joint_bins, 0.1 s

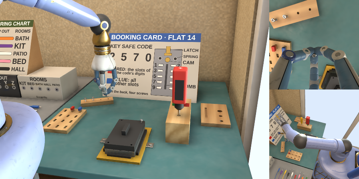R joints -26 70 -57 84 64 61 65, 596 -68 848, 1 1 -100, -35 -94 -1, 0, tips 0 -7 145, 7 4 145, -7 4 144. Torso joints 583. Base. Camera -249 -402 1197, 90 23 -36, 24 -97 -4

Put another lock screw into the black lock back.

129 123 127 142 129 124 114 0 128 128 128 128 128 128 128 128 128 128 128 128 128
